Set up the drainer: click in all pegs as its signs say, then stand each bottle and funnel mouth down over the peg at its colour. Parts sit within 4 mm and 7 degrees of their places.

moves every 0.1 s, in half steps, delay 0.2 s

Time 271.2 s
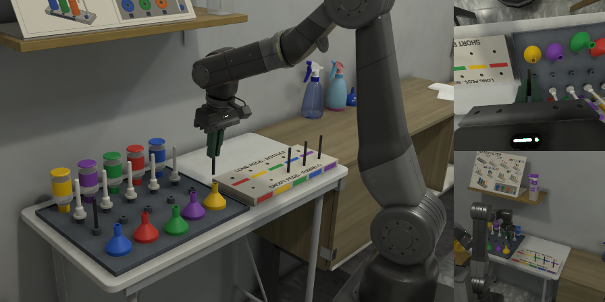C523 R492625547490599510428499430007e555522484

R596508553
R594514552
R589518548
R570520538
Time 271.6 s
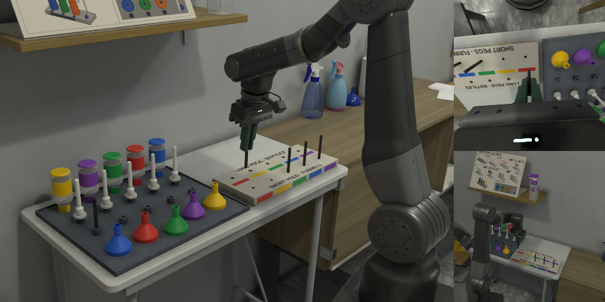C523 R513626559490599510428500431007e562521486

R546520526
R522514511
hold
hold
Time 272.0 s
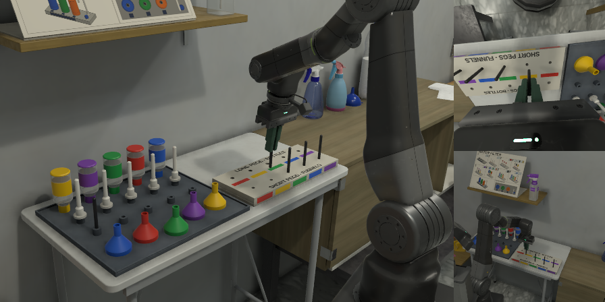C523 R529630567490599510428500431007e565521491

hold
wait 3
R499500497
hold
hold
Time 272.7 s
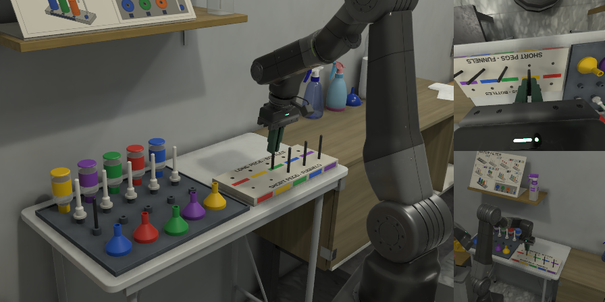C523 R529631568491599510428500431007e565521491

R501498498
hold
R501510498
R501530498
R501540498
R501530498
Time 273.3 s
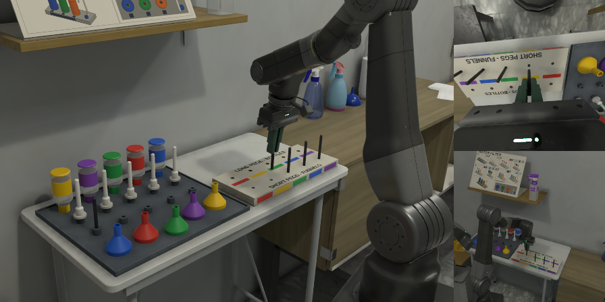C523 R529632567491599510428500431007e565521492

R501518498
R499512496
R499512497
R502512501
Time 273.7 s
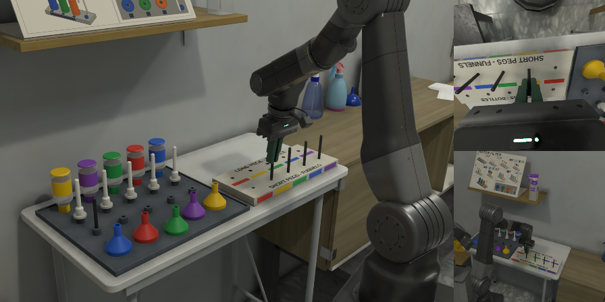C523 R529639567491599510428500431007e562523495

R502518501
R501518498
R501514498
R501510498
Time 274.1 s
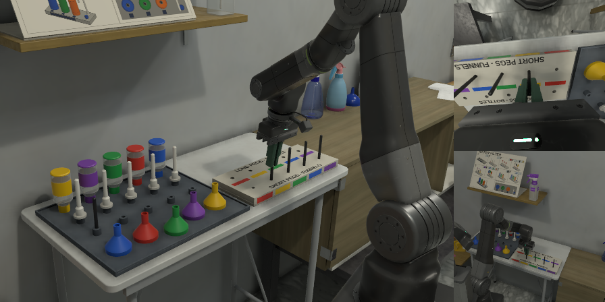C523 R529642567490599510428500431007e561523496

R501506498500500500500
hold
hold
R501508498
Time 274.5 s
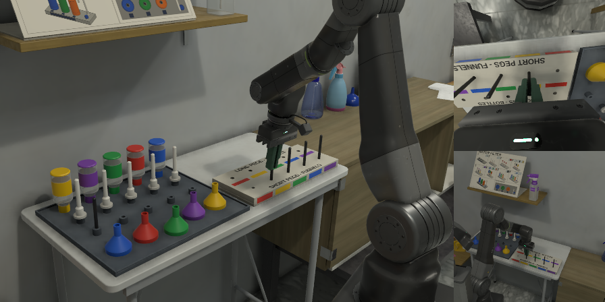C523 R529643567490599510428500431007e561524497

R500512500
R500512500
hold
R501506498
R501498498
R501496498
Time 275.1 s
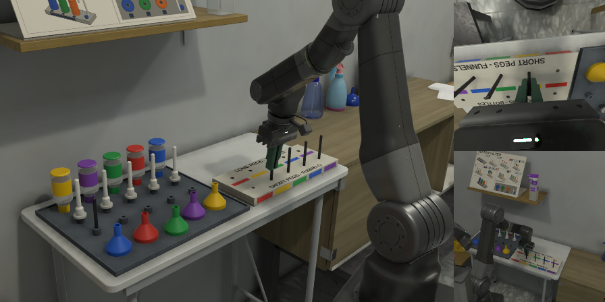C523 R529643567490599510428500431007e560524497

hold
hold
R501494498500500500519
hold
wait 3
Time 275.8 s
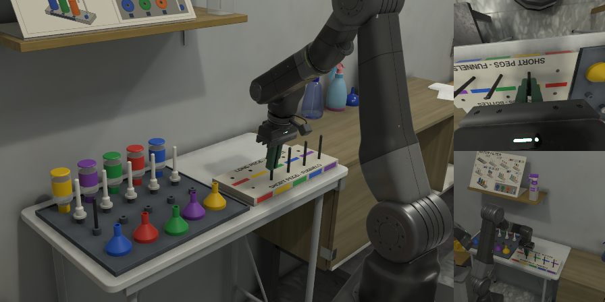C523 R529643567491599510428500431007e561524497

R501500498
R499482497
R499446497
R496414494
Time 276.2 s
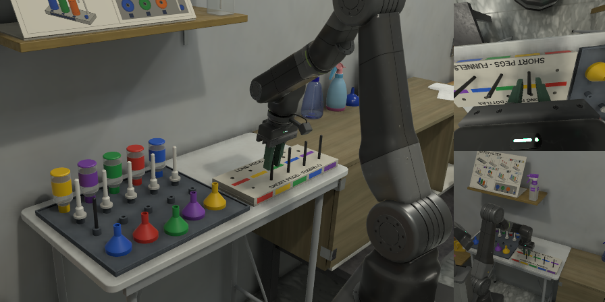C523 R529643567491599510428500431026e561524497

R489398490
R474396483
R460400474
R443422462
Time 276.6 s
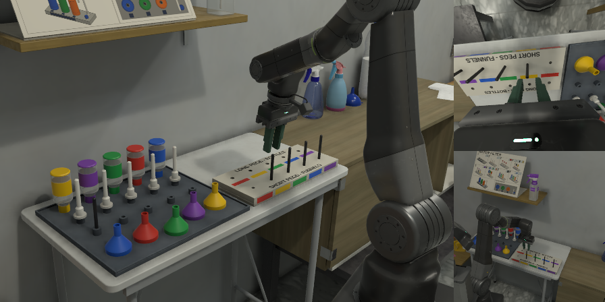C523 R528627566490599510428500431026e566520488

R424452450
R409484443
R406506440
R406518440499498502500
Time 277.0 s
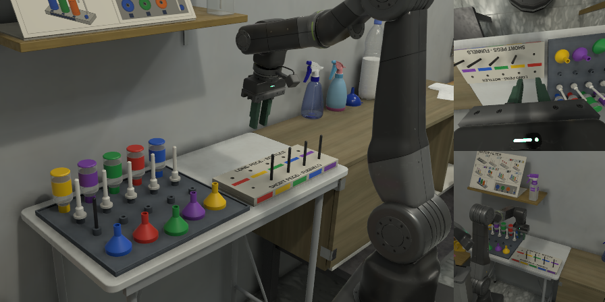C523 R516610559491599510428500431026e568518481

R406520440
R408522440
R408522440
R408522440
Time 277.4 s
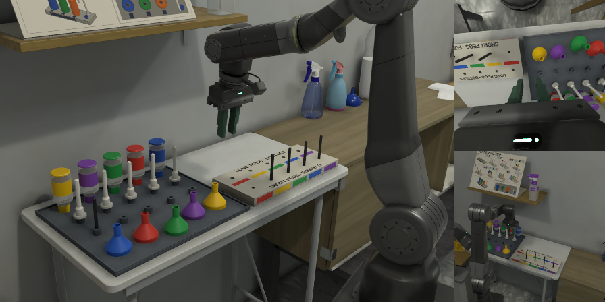C523 R495613546491599510428500430026e561520479

R406520441
R408520440
R408520440
R408520440
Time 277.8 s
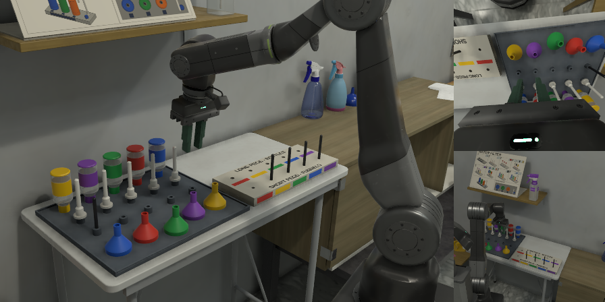C523 R475617533491599510428500430026e550523479

R408520440
R408520440500498500500
R407520442
R409522443
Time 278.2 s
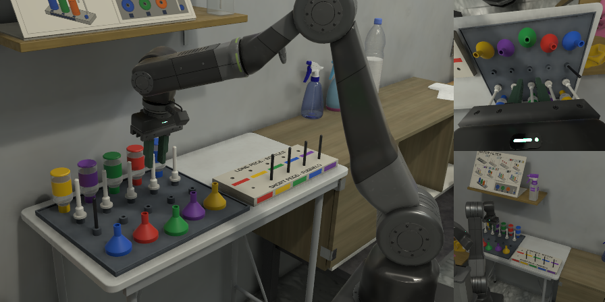C523 R454622521491599510428500430026e536528477

R412522441
R424522450
R443522462
R467516479
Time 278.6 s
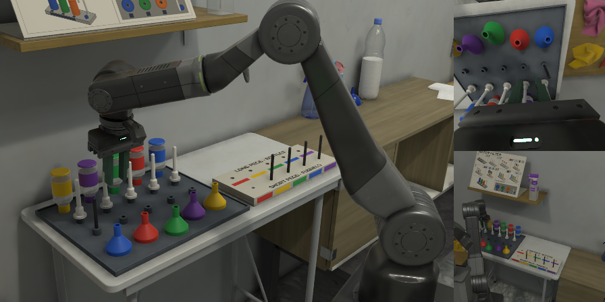C523 R434627508491599510429501430026e521537473

R488506492
hold
hold
hold
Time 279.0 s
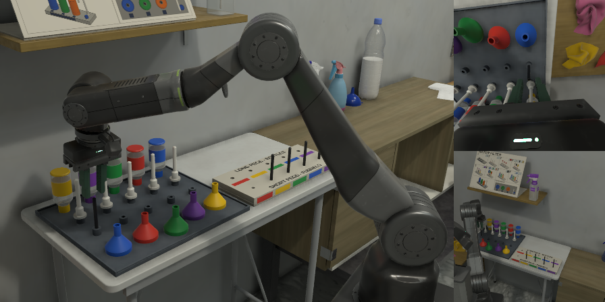C523 R425631502491599510429501430026e515542471

hold
hold
R506498502
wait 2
R502498501
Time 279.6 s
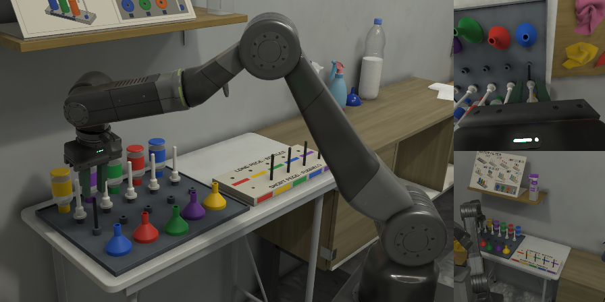C523 R426631503491599510429500430026e515542471

hold
R502502501
R499530502
R499558504
R499562504
R499544504
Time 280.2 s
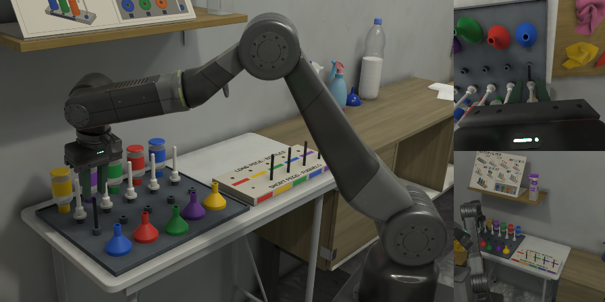C523 R426633503490599510429500430026e514542472

R501522503
R502506501
hold
R502498501499500502474
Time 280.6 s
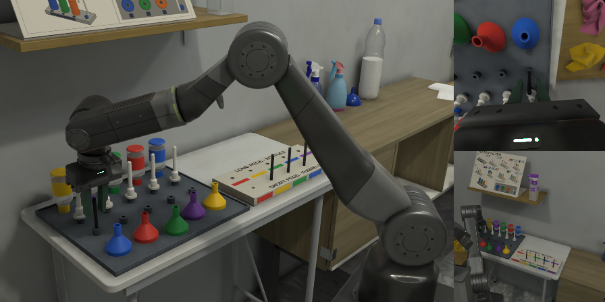C523 R425644504491599510429501430026e510546472

R502498501
hold
hold
hold
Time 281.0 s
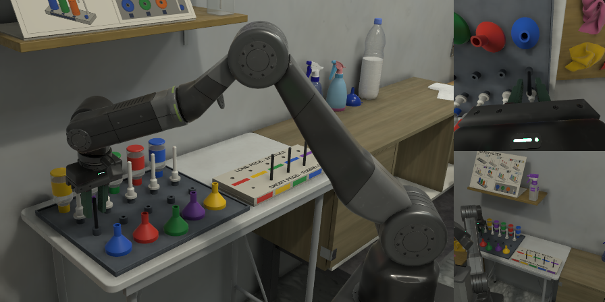C523 R425644504490599510429500430026e510546472

hold
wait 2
R502482501
R506464502
R518448508
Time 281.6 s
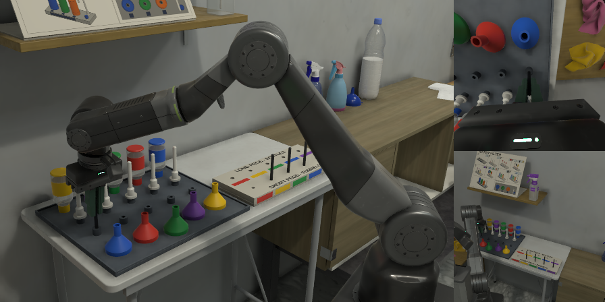C523 R425643504490599510429500430007e510546472

R534442518
R560446535
R583456548
R596468555
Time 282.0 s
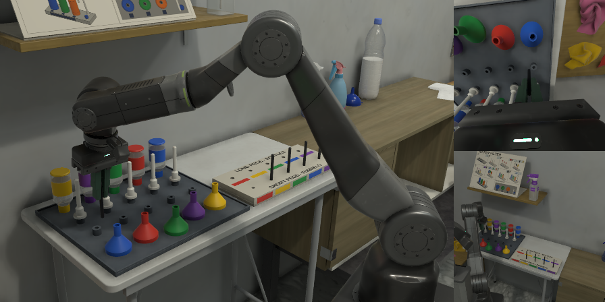C523 R430633506490599510429500430007e516541473

R598476555501502498500
R598482555
R598486555
R599488556
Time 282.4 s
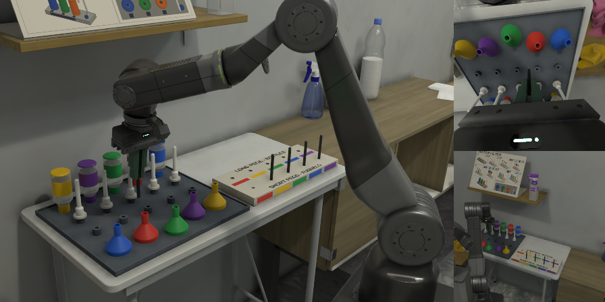C523 R450626518490599510428500430007e530531476

R599488556
R599490556
R600494554
R598498553
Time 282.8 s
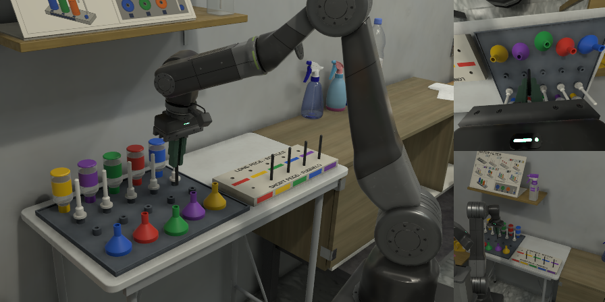C523 R471624530490599510428500430007e544525479

R598500555
R599506556500502500500
R598512553
R596518553
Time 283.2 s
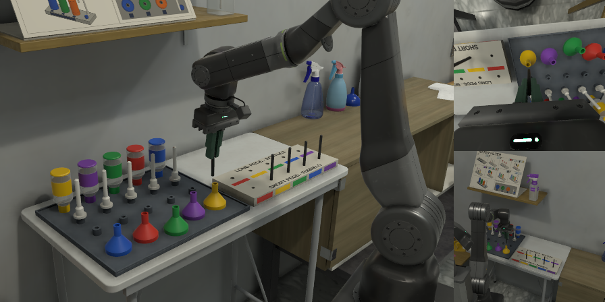C523 R492624542490599510428500430007e556521481

R591520551
R569524540
R547524524
R523514512
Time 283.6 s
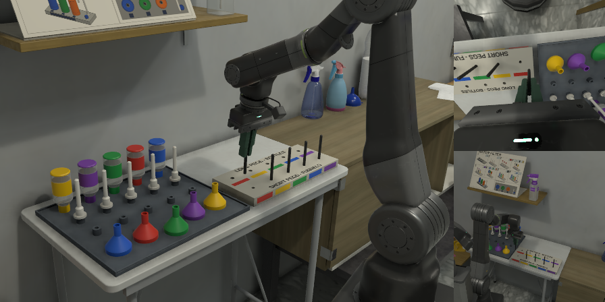C523 R512628553490599509428499431007e562520483

R508504503
hold
hold
hold
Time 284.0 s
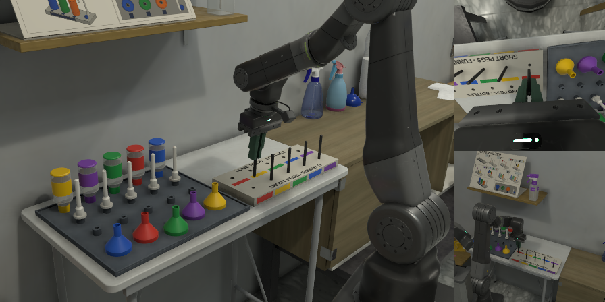C523 R516631555490599510428500431007e563520485

hold
R499500497
R497500497
hold
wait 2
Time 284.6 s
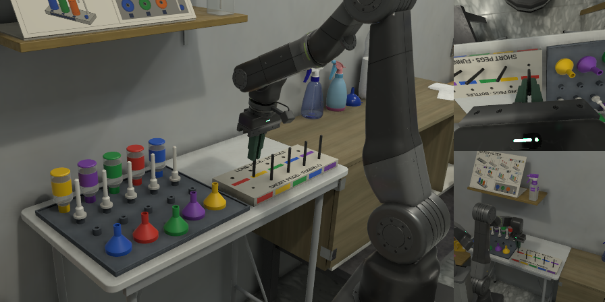C523 R516631555490599510428500431007e563520485

R503520499
R503540499
R503540499
R503526499
R501514498
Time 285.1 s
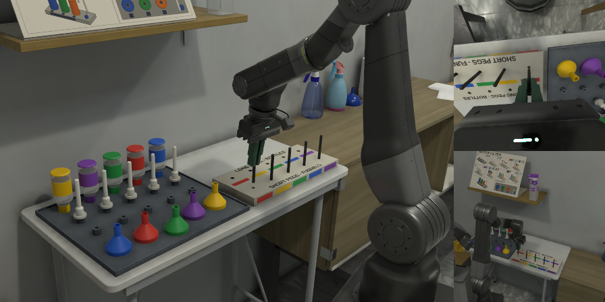C523 R516637555490599510428500431007e561521487

R499510497
R501512498
R502514501
R502516501
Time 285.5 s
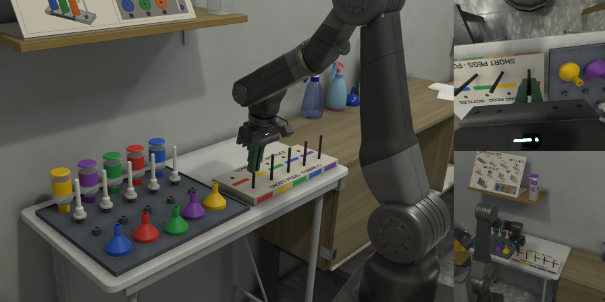C523 R516640555490599510428500431007e559522489

R500518500
hold
R500508500
hold
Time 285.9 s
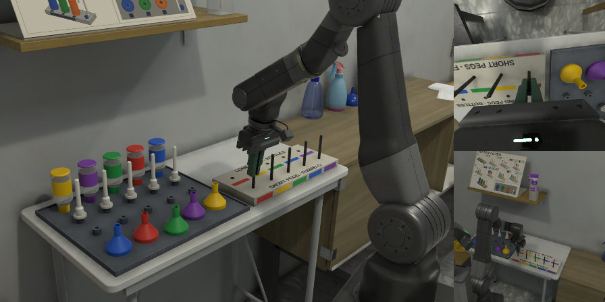C523 R516643555490599509428499431007e558523491

hold
R500510500
R500512500
R500514500
hold
R500506500
R502498501
R503496499
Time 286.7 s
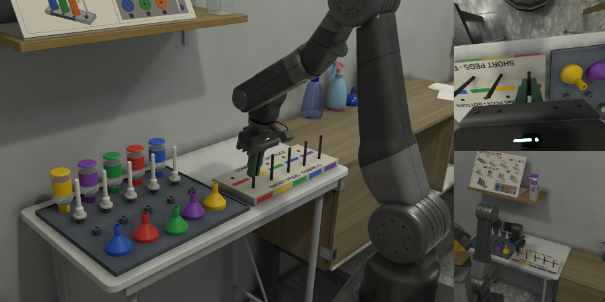C523 R516643555490599510428499431007e557523491

hold
hold
R501496498501500498519
hold
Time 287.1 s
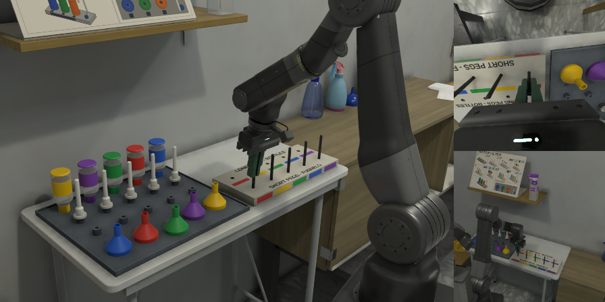C523 R516643555490599510428499431007e558523491

hold
hold
hold
hold
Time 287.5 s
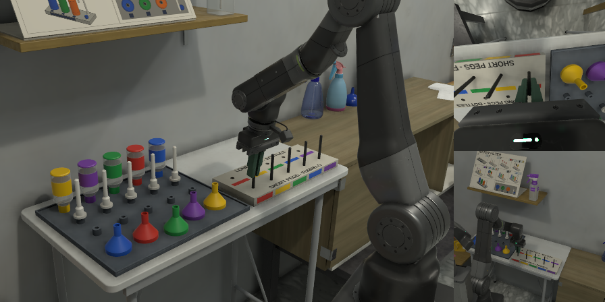C523 R516643555491599510428500431013e557523491

R500482500501500503500
R497454501505500504500
R489428503506500506500
R473414504510500509500
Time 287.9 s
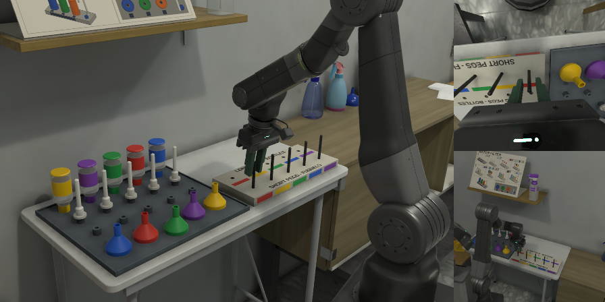C523 R516640555490599511428500431026e558522490

R453418510511498510500
R430436515511498510500
R412460519511500512503
R401482518511500512500
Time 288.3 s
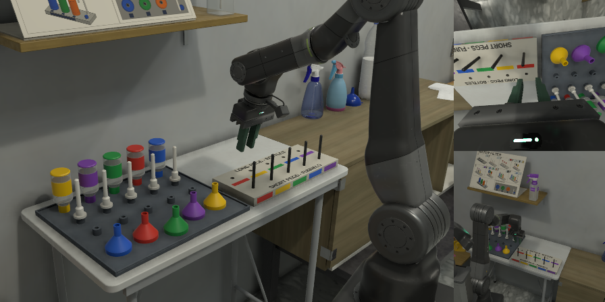C523 R508623557483597518428500430026e565519482

R399496517511498512500
R399506519511498512500
R401512520511500510500
R406516517510500508500
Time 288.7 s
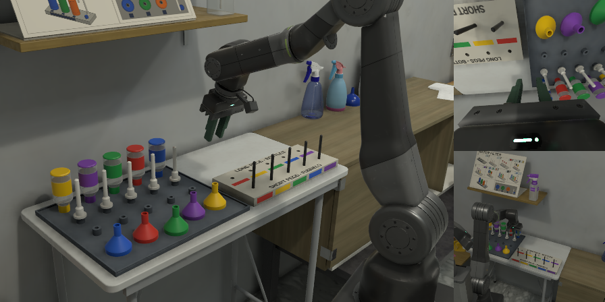C523 R487620561475594525429500430029e557521485

R420516514504500506500
R442518510
R469514505501498503500
R489506501
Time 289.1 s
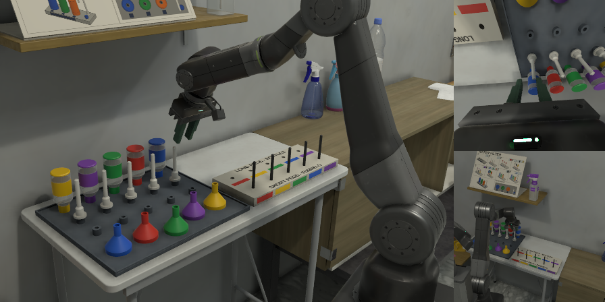C523 R468623565471591530428500430029e545527490

hold
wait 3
R504498499
hold
hold
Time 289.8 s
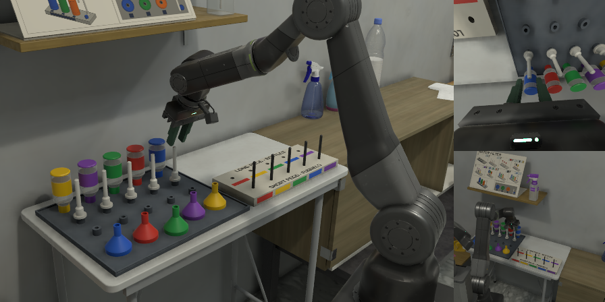C523 R465625566470591530429500430029e541529491

hold
R494534504
R489564509
R489568509
